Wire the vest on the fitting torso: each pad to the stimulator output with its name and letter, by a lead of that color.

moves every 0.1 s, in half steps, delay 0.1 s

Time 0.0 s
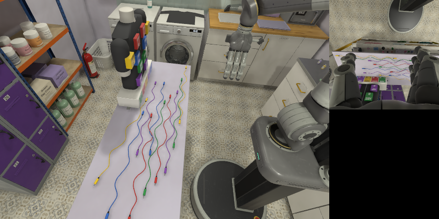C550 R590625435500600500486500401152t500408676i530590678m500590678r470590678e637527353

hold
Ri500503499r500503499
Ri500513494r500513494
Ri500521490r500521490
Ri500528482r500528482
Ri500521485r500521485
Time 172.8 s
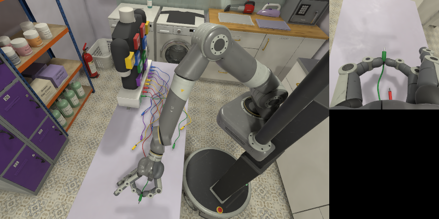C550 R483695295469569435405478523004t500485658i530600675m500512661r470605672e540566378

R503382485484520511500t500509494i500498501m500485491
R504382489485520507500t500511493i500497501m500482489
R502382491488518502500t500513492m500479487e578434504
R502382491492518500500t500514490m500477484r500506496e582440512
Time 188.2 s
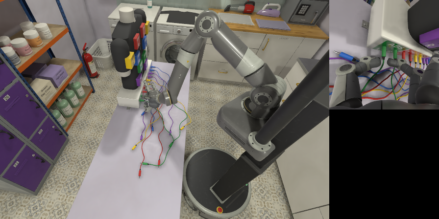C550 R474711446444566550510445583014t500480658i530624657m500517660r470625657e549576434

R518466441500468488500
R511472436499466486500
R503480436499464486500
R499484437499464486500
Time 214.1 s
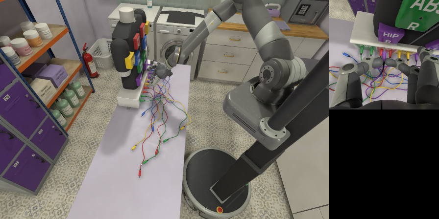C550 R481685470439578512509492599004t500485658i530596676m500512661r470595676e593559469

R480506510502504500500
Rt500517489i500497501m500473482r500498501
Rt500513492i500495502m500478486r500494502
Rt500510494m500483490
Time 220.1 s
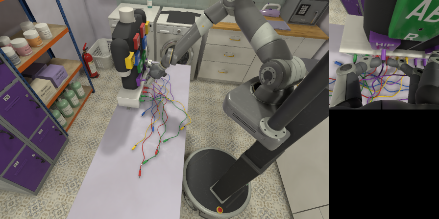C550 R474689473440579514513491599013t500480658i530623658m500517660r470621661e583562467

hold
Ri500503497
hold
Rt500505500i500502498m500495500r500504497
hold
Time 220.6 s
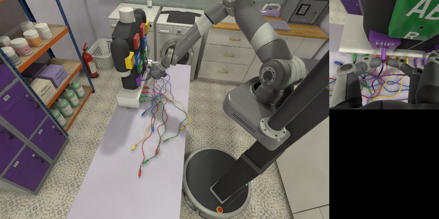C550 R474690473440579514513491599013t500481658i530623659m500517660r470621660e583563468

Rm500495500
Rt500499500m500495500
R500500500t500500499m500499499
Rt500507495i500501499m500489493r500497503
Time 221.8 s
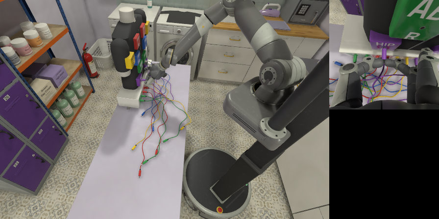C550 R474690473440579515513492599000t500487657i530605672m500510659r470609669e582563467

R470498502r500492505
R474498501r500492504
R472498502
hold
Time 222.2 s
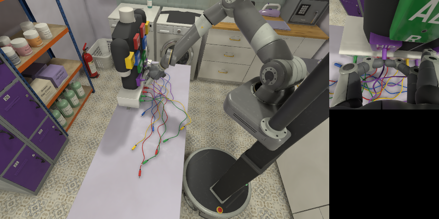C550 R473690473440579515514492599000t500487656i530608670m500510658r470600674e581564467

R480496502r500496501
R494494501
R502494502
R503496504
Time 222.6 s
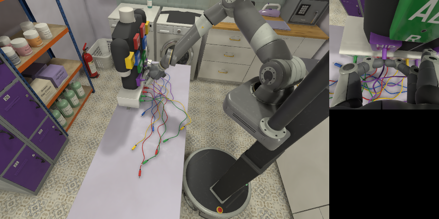C550 R473690473440578515513492599000t500487656i530608670m500510659r470595676e582564468

R500496502
hold
R501496504
Rt500516490i500501499m500475483r500503499
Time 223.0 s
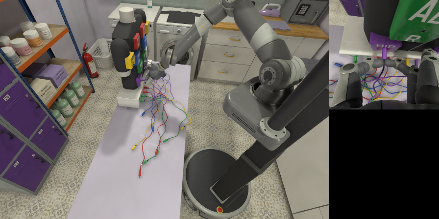C550 R473690473440579515513492599000t500487657i530608670m500510659r470594676e582563467

Rt500507495i500506496m500487491r500515493
R500496502t500497500i500510493m500502499r500519490
Rt500494501i500509493m500507501r500522486
R500498500500500500500t500494501i500507494m500509501r500516489
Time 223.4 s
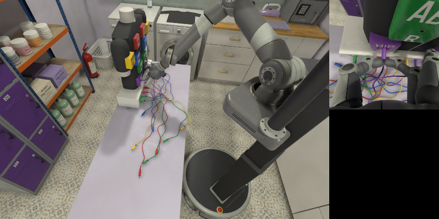C550 R473689473440579515513491599002t500485657i530615665m500511659r470609669e582563467

R500500500t500495500i500505496r500513490
Rt500497500m500503500
Rt500499500i500506495
R507496496t500501500i500505496m500499500
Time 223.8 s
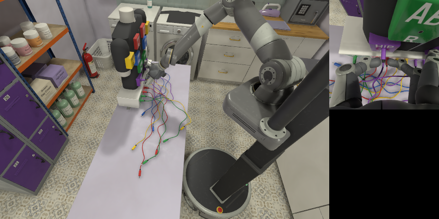C550 R473689474440579515513491599015t500480658i530619662m500518660r470624657e582563467

R521486492i500505496
R538476478500498500500
R557472462i500503497e557478511
R569474441500494500500i500503497
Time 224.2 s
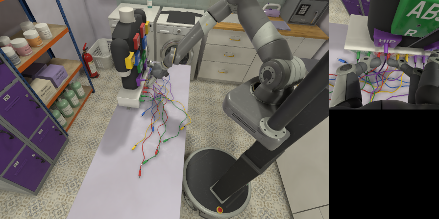C550 R479686470440579515513491599013t500481658i530622659m500517660r470624657e586560468

R574480421500492500500
R564488405500490500500i500504496
R554498395500486500500e531508510
R540508389500484500500e513522514
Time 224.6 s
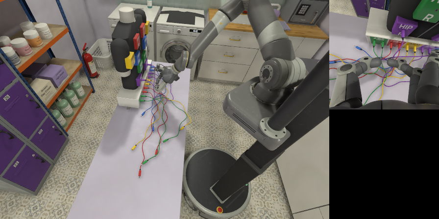C550 R492682455439578512508491599013t500481658i530622660m500517660r470624657e599557470

R530516388500482500500e493532514
R521524385502480500500i500504496e474542512
R513530387502478500500
R509536388500474500500
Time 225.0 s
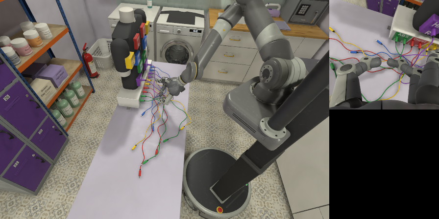C550 R500685430438578505494489599013t500481658i530622659m500517660r470624657e598563473

R510542392500472500500
R517546394502470502500
R522550397502466502500e453570500
R533552401502464500500e461568500
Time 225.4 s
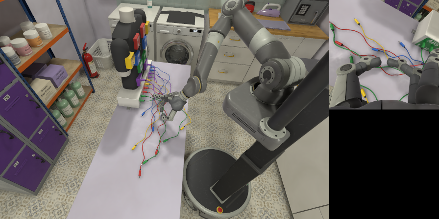C550 R503695403438578491471487595013t500481658i530622659m500517660r470624657e587576473

R547554411502464500500e469562498
R554552425502466500500e479558496
R550546445502474500500e487550499
R536532466500484500500e496536501
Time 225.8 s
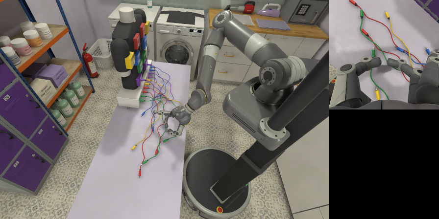C550 R513707384442578477447485584013t500481658i530622659m500517660r470624657e580590473

R518514486e500516500
hold
hold
hold
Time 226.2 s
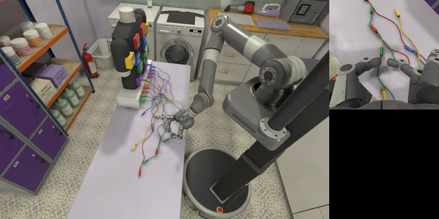C550 R516710381443578475444485581013t500481658i530622659m500517660r470624657e579595473

R483522489500502500500
R469542480500504500500
R471544479500504500500
R483534487
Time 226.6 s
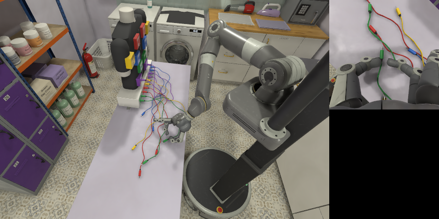C550 R513714379442578475445485582013t500481658i530622659m500517660r470624657e575601471

R493524495500502500500
R498518498
hold
hold
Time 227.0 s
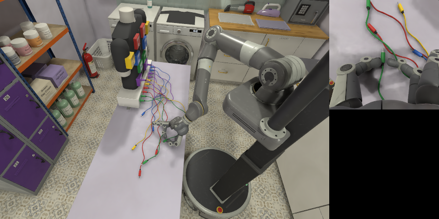C550 R510720377442578476446485583012t500482657i530622659m500517660r470624657e572607469

R500502502t500499501
hold
Rt500503501i500503497m500496500
R502502502t500504501m500495500
R503502504m500495500
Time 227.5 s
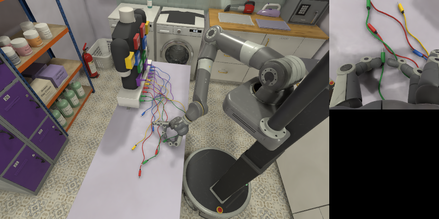C550 R510720377442578476446485583011t500482657i530622659m500517660r470624657e572607469

Rt500504501i500503497m500495500
Rt500498501m500499500
Rt500505497i500502499m500489494r500499501
Rt500511492i500499501m500479486r500495504
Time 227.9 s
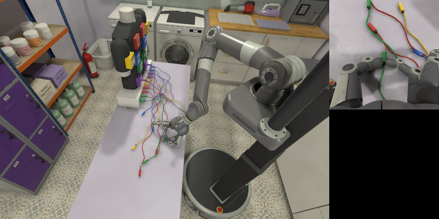C550 R511720377442578476446485583004t500485658i530621660m500513661r470624657e573607470

Rt500517488i500494504m500472479r500491507
Ri500492506r500491507
Rt500518488i500492506m500470479r500492506
R500500502i500492505r500492506
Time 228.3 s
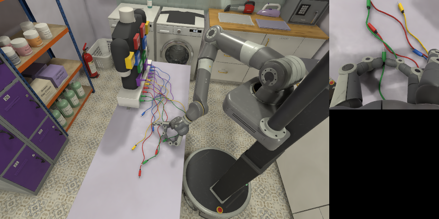C550 R511720377442578476446485583004t500485658i530616664m500513660r470617663e573607470

R497490505t500519488i500492505r500492505
R492476510i500492505m500470478r500492505
R483458526502502500500i500492505m500471479r500492505
R472446545504506501500t500515491i500492505m500476484r500492505
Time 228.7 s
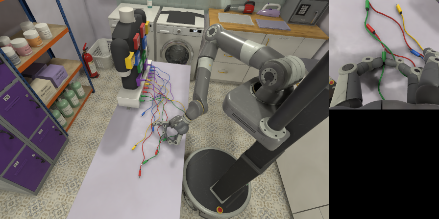C550 R510718378442578476446485583004t500485658i530607670m500512661r470609669e573604470

R462440563504508501500t500512493i500492504m500480488r500492505
R459438576506510501500t500510494i500492504m500484490r500491504e521410502
R458438582507512503500t500511493m500482489r500494503
R461442586507514503500t500510494i500496502m500484490r500496502
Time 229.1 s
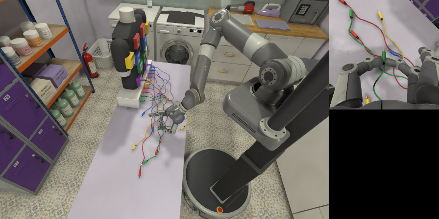C550 R502705391441579483451482585003t500485659i530598675m500512661r470600674e575586471

R466444591509514502500r500496501
R468444592511514502500t500511493m500482489r500497501
R472446594511516502500t500510494m500484490
R475448595511518502500e525438485
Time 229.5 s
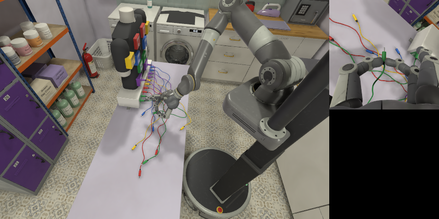C550 R494693411438578494461475589003t500485659i530594677m500512661r470594677e581567468

R477450597513518503500t500511493m500482489r500501500
R480452598513520503500t500510494m500484490
R484454599513522503500
R486454599515522503500t500511493i500500499m500482489
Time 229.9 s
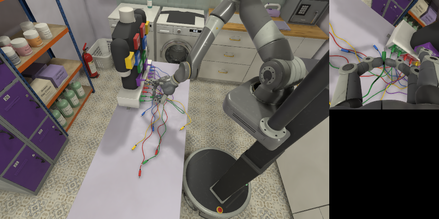C550 R489681433437577510474467591003t500485659i530594677m500512661r470595676e586554465

R486456601515524503500m500483490r500499500e508462480
R486458601515524503500t500512492m500481488e502472481
R486462601517526503500t500512493i500499500m500482489r500499500e496478482
R484464599517526505500i500500501m500481488e487486484
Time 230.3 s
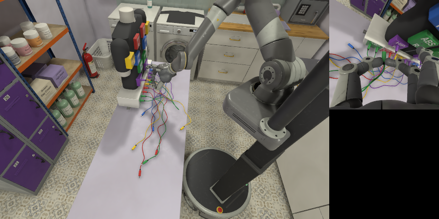C550 R486672456438573528491457590003t500485659i530594676m500512661r470594677e588546460

R480472592517524505500t500514491m500478486e479494488
R475482579515522503500t500516489i500501500m500476483r500501500e472506492
R475496554508516500500t500517488m500473481e473514497
R474502530t500519487m500471478e478514501
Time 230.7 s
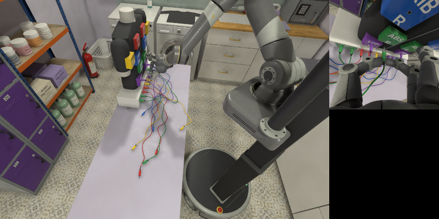C550 R482665476443567547508447585003t500485659i530594677m500512661r470594677e585544457

R484502513502502502500t500520486m500469477e486508501
Rt500517488i500498501m500473481r500498501e494504499
R502500498502500500500t500514491i500494502m500478486r500495502
Rt500510493m500483489
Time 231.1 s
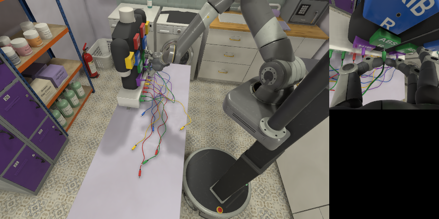C550 R479666481445566550511446583003t500485659i530594676m500512661r470595677e582546457

Rt500510494i500498501m500484490r500498501
Ri500502499r500501499
hold
Ri500503499r500503499
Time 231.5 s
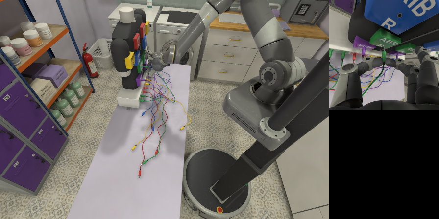C550 R479666481445566551511445583003t500485659i530591678m500512661r470591678e581546457

R498500500
R494500501
R492500502500500498500
R494500501
R494500501
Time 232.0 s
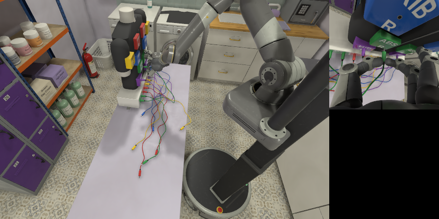C550 R478666481445567551510445583003t500485659i530594677m500512661r470594677e580546457

R494500501
R492500502
R492500502
hold
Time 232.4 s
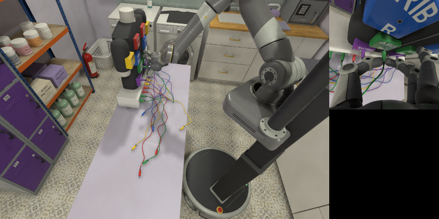C550 R476666481446567551510445583003t500485659i530594677m500512661r470594677e579546456

R498500500
hold
hold
R498498500t500513492i500501499m500480487r500501499
R498498500498500498500t500515490m500477484
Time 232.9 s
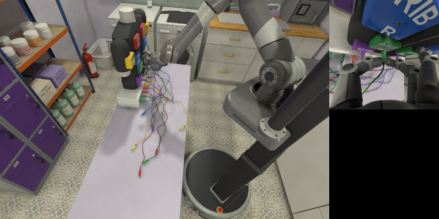C550 R476666481446567551510445583003t500485659i530594677m500512661r470594677e579546456

R496498499t500517489m500474482
Rt500518487m500472479
Rt500520486m500469477
hold
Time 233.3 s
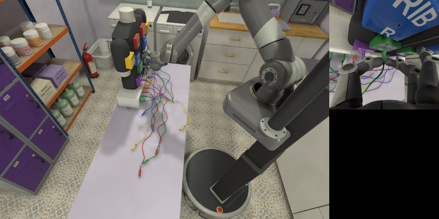C550 R475666481446568550510446584003t500485659i530595676m500512661r470595676e579546456

R496498501r500499500
hold
hold
R496500501
R494500501
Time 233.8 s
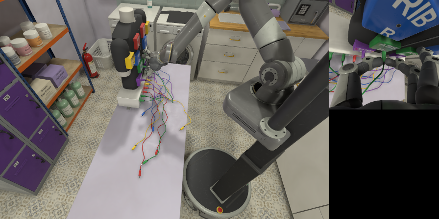C550 R475665481446568550510446584003t500485659i530595676m500512661r470594676e579546456

R490500502
R488498502
hold
R492500500
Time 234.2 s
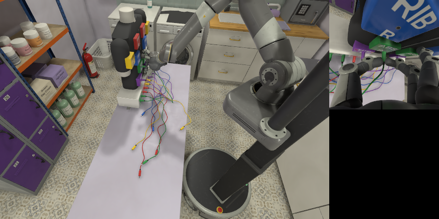C550 R474665481446568550510446584003t500485659i530595676m500512661r470594676e578546455

R492498500
hold
hold
R494500501
R498500500
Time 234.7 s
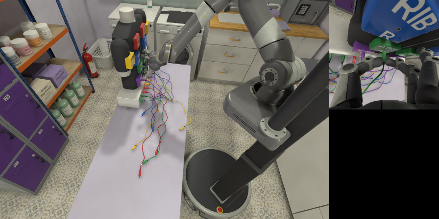C550 R474665481446568550510446584003t500485659i530595676m500512661r470594676e578546455

hold
hold
Rt500511493m500483490
Rt500500499m500499500
Rt500498500m500501500
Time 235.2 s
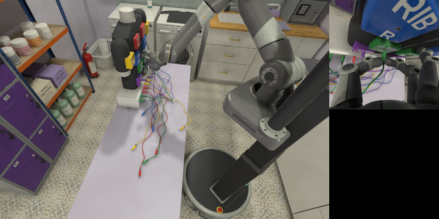C550 R474666481446568550510446584003t500485659i530595676m500512661r470594676e578546455

Rt500497500m500503500
Rt500496500m500505500
Rt500495500i500509496m500506500r500509496
Rt500497499i500516491m500504499r500516491
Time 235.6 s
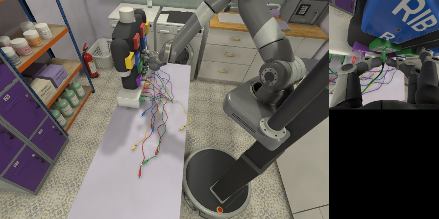C550 R474665481446568550510446584009t500482659i530595676m500515661r470594676e578546455

Rt500499499i500517491m500502499r500521488
Ri500516490m500500499r500519488
Ri500513491r500515490
R502502502i500512491r500510493
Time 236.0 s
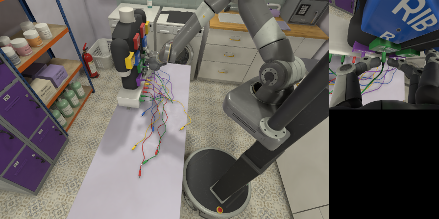C550 R474665482446568550510446584014t500480658i530614666m500518660r470616664e578546455

R505506503500500502500r500506495
R507510505i500505496e510516516
R508512507500500502500r500502498e510516516
R508508509i500501499r500503497
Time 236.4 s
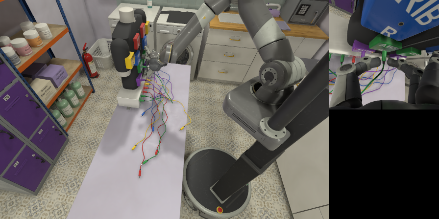C550 R475667482445567550510446584014t500480658i530624658m500517660r470622659e579548457

R502504502500500502500
hold
R500500500
hold
hold
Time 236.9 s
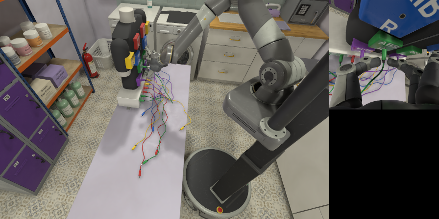C550 R476668483445566550511446583014t500480658i530623658m500517660r470622659e580549459

Rt500504500m500496500r500503497
Rt500505500m500495500
Rm500495500
Rt500504500m500495500r500503497
Rt500498500m500495500
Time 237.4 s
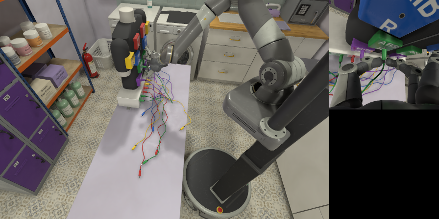C550 R476668483445566550511446583006t500484658i530623658m500513660r470621660e580549459

Rt500501498i500501499m500495497r500503497
Rt500507495i500498502m500488492r500500499
Rt500513492i500494505m500482487r500496503
Rt500515492i500491507m500479486r500493505
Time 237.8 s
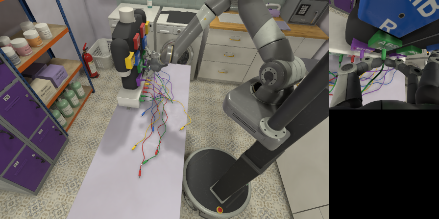C550 R476668483445566550511446583002t500484657i530622659m500510659r470619662e580549459

R498498500i500490507r500494504
R496496499t500514492i500493505m500478486r500496503
R488496500t500515491i500497502m500477484
R482498500t500517490m500474482r500501499
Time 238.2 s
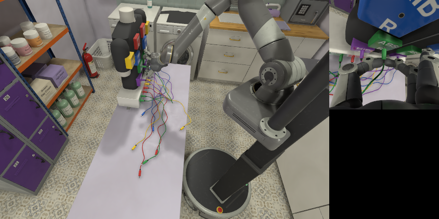C550 R476668483445567550511446583000t500486657i530607671m500510659r470607671e580549458

R475498499t500518489m500473480
R471498498
R469498498i500503498
R471498498
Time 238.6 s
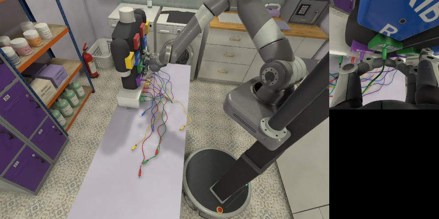C550 R474668483445567551511446583000t500487656i530605672m500510659r470603673e578550458

hold
R473498497
R487496499
R500496500
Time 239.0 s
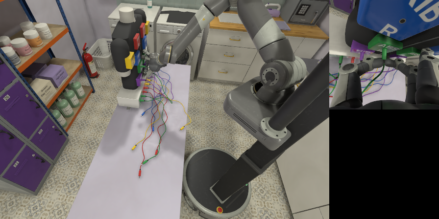C550 R474668483445566551511446583000t500487656i530606672m500510659r470603673e578550458

R502496500
R500496500
hold
R500496500
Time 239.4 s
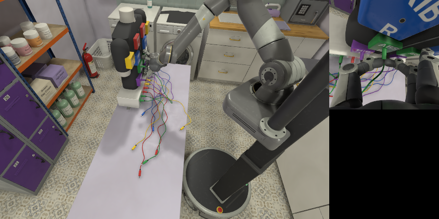C550 R474668483445566550511446583000t500487657i530606672m500510659r470603673e578549458

R500500500 B500500500
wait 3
Ri500503498m500472480
Rt500514492i500505496m500477485r500510493
Rt500504497i500510493m500491494r500517488
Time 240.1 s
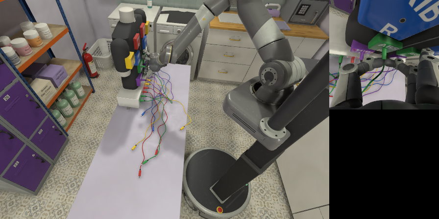C550 R474668483445566550511446583000t500487657i530606672m500510659r470603673e578549458

Rt500496500i500517487m500504500r500515489
Rt500494501m500507501r500518485
Rt500494501i500510492m500508501r500510491
Rt500495501i500505496m500507501r500507494
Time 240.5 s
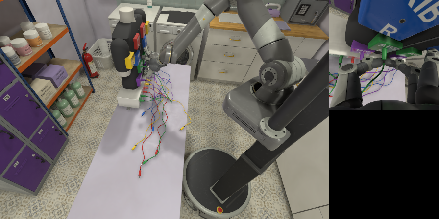C550 R474668483445566550511446583005t500484657i530618663m500513659r470617663e578549458

Rt500498500i500504496m500502500
R502500500
R509494492i500504497
R516484480i500505496
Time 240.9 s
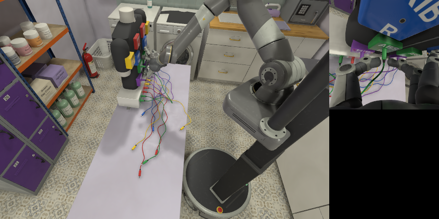C550 R474668483445566550511446583014t500480657i530621660m500518660r470625657e578549458

R521486455i500504496
R522496430500498498500i500501499
R518508408498496498500e487494488
R513518397498496498500i500503497e478504492
